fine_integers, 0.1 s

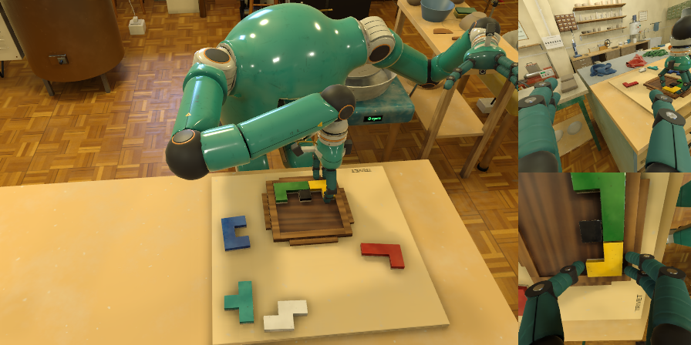R 405 -70 43, 1 0 -100, -96 29 -1, 58, tips 0 -38 146, 12 37 146, -12 37 146. L 406 315 227, 75 -66 -7, -65 -72 -23, 126, tips 0 75 145, 12 -74 147, -12 -74 147. Base. Camera 950 -446 745, -65 25 -71, 37 93 0
40479,-7021,4264,-18725,25149,-72,5810,0,-3819,14570,1151,3712,14645,-1152,3690,14648,40564,31539,22745,18522,-9551,18852,12610,0,7515,14544,1151,-7408,14653,-1151,-7408,14653,0,0,0

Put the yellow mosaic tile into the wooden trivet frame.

40754,-6895,6064,-18608,24994,-43,6870,0,-4293,14571,1152,4212,14645,-1151,4190,14648,40560,31539,22756,18521,-9553,18853,12610,0,7516,14543,1151,-7410,14652,-1151,-7410,14652,-12,-16,-2
